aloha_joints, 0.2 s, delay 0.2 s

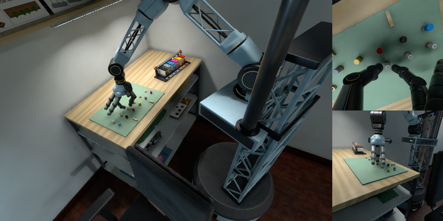R joints -20 47 25 98 -25 38 -27, 613 440 867, 0 6 -100, 11 99 6, 21, tips 0 -24 176, 30 124 157, 0 20 178, -30 125 157. Torso joints 516. Base. Camera -237 684 1606, 60 -38 -70, -61 -79 -9
[-0.346, 0.824, 0.429, 1.711, -0.437, 0.659, -0.471, 0.14, 0.000, -0.024, 0.176, 0.030, 0.124, 0.157, 0.000, 0.020, 0.178, -0.030, 0.125, 0.157, 0.516, 0.000, 0.000, 0.000]

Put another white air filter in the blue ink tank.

[-0.350, 0.832, 0.424, 1.712, -0.441, 0.649, -0.468, 0.00, 0.000, -0.016, 0.176, 0.030, 0.125, 0.157, 0.000, 0.011, 0.178, -0.030, 0.124, 0.157, 0.516, 0.000, 0.000, 0.000]
